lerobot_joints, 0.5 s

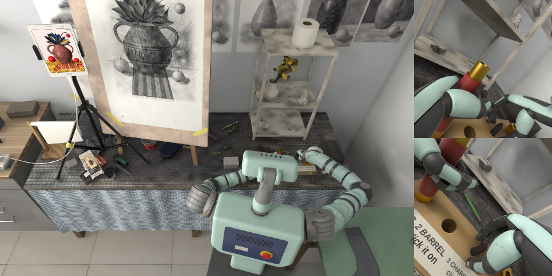R joints 70 58 -68 91 73 -58 54, 605 -201 53, -1 0 -100, 95 32 -1, 30, tips 13 18 105, 20 60 105, 5 60 105. L joints 48 11 -48 80 -9 -29 147, 584 -136 97, 25 -96 -15, -96 -26 6, 0, tips 29 -55 86, 17 -33 55, 5 -33 55. Torso joints 218. Base. Camera -495 66 1382, 64 16 -75, 25 -97 0
{"right_j1.pos": 69.7, "right_j2.pos": 58.5, "right_j3.pos": -67.6, "right_j4.pos": 91.4, "right_j5.pos": 73.2, "right_j6.pos": -57.5, "right_j7.pos": 54.2, "right_grip.pos": 37, "right_thumb_x.pos": 13.3, "right_thumb_y.pos": 18.0, "right_thumb_z.pos": 104.8, "right_index_x.pos": 20.1, "right_index_y.pos": 60.4, "right_index_z.pos": 105.5, "right_middle_x.pos": 4.8, "right_middle_y.pos": 59.9, "right_middle_z.pos": 104.8, "left_j1.pos": 48.1, "left_j2.pos": 11.1, "left_j3.pos": -47.7, "left_j4.pos": 80.3, "left_j5.pos": -8.8, "left_j6.pos": -28.8, "left_j7.pos": 147.3, "left_grip.pos": 0, "left_thumb_x.pos": 29.2, "left_thumb_y.pos": -54.5, "left_thumb_z.pos": 86.3, "left_index_x.pos": 17.3, "left_index_y.pos": -33.3, "left_index_z.pos": 54.9, "left_middle_x.pos": 4.8, "left_middle_y.pos": -32.5, "left_middle_z.pos": 55.2, "t1.pos": 218.0, "forward.pos": 0.0, "left.pos": 0.0, "turn_left.pos": 0.0}

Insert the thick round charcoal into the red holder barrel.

{"right_j1.pos": 69.7, "right_j2.pos": 58.4, "right_j3.pos": -67.6, "right_j4.pos": 91.2, "right_j5.pos": 73.2, "right_j6.pos": -57.5, "right_j7.pos": 54.2, "right_grip.pos": 23, "right_thumb_x.pos": 12.3, "right_thumb_y.pos": 24.0, "right_thumb_z.pos": 104.8, "right_index_x.pos": 20.1, "right_index_y.pos": 54.4, "right_index_z.pos": 105.5, "right_middle_x.pos": 5.8, "right_middle_y.pos": 55.9, "right_middle_z.pos": 105.9, "left_j1.pos": 48.0, "left_j2.pos": 11.0, "left_j3.pos": -47.5, "left_j4.pos": 80.2, "left_j5.pos": -9.1, "left_j6.pos": -28.4, "left_j7.pos": 147.4, "left_grip.pos": 0, "left_thumb_x.pos": 28.7, "left_thumb_y.pos": -55.5, "left_thumb_z.pos": 85.8, "left_index_x.pos": 18.8, "left_index_y.pos": -41.1, "left_index_z.pos": 47.8, "left_middle_x.pos": 5.5, "left_middle_y.pos": -40.3, "left_middle_z.pos": 49.8, "t1.pos": 218.0, "forward.pos": 0.1, "left.pos": 0.0, "turn_left.pos": 0.0}
